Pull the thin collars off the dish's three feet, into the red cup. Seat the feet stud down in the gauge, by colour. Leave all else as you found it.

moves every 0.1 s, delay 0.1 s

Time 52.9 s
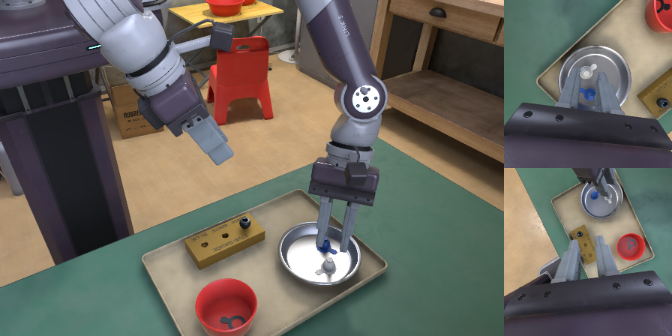C536 R489577363548587514526501404026e417478376 L530618357488593464405500532026e503511406

L496513495
L497511496
L497508497
L498505498
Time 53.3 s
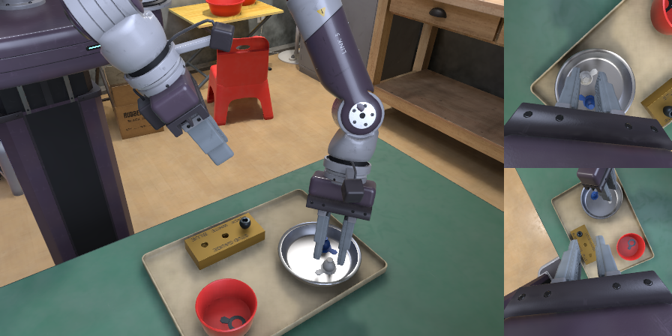C536 R489577363548587514526501404026e417478376 L529623355488593464405500532026e503517405

L498503499
hold
hold
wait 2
R499499500500500500491 L499498500500500500474
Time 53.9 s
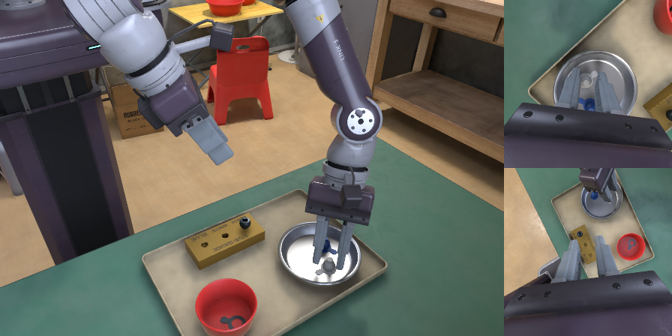C536 R489577363548587514526501404026e417478376 L529624355488593464405500532026e502519405

hold
hold
R498499501
R498499501501501500500 L498497501499499501500
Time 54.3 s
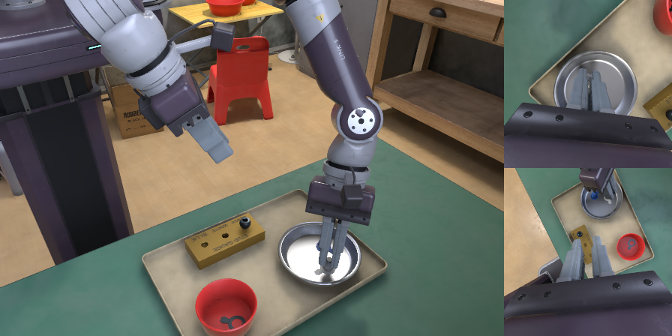C536 R489577363547587514526501404017e417478376 L529624355488593464405500532008e502519404

R499500501504505503500 L497486502495498505500
R499502501507510506500 L494473503489497510500
R500503502510515509500 L484467507482496515500
R500504503512518511500 L474465512478495519500
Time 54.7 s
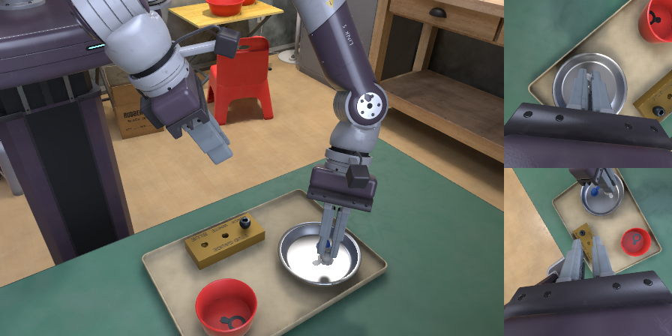C536 R489578363544589516517509402017e418478375 L528617355481587454405494529008e504515407

R500504503513519512500e508504497 L468466515476494520500e514487525
R500504502513519512500 L466467516476494521500
R500505502514520513500 L464467516475494521500
R500505502514520513500 L464468516475494521500
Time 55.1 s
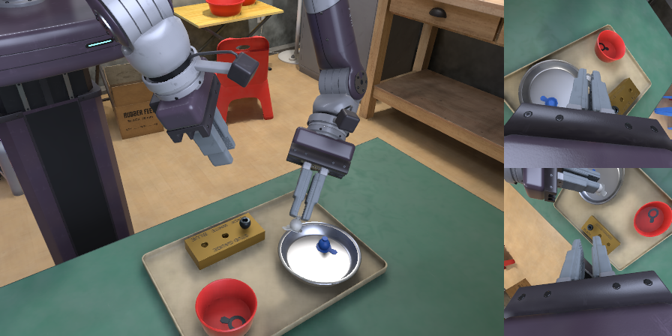C536 R490580365533592522486528405017e423480374 L515604362465560428406476526008e509508417

R500504502513519511500 L465469516476495520500
R499503502512517510500 L467470515477495519500
R499502501510514509500 L472474513480496517500
R500502501507511507500 L478480510485497513500
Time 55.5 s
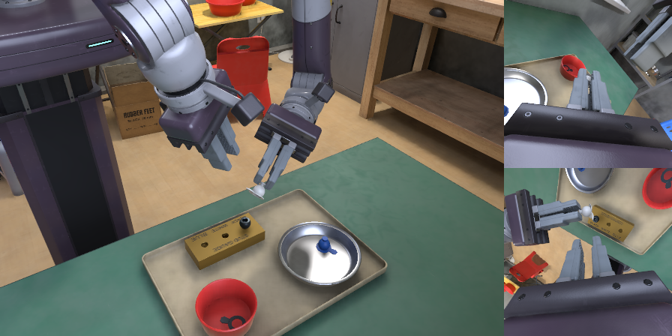C536 R490582365525591532457540419017e427485370 L501592368460523411413460528008e512511425

R500501501504507503500 L487489506491498507500
L494495502496499503500
R498499500500500500500
L498499500
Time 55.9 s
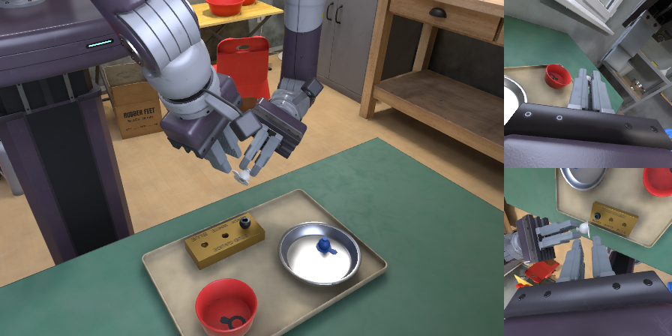C536 R490583365524591535449542425017e428487369 L498588370461510408416455531008e513515427

hold
R499499501500500500493
R500504501
R501509501
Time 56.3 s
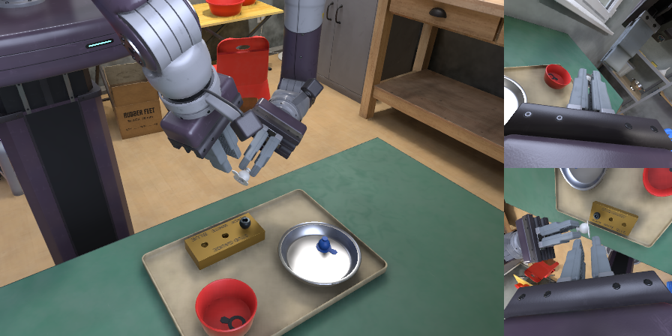C536 R490583366523591535449542425010e428487369 L497588370461510408416455531008e513516427

R501512501
R501511502
R501509503500500499500
R500507503
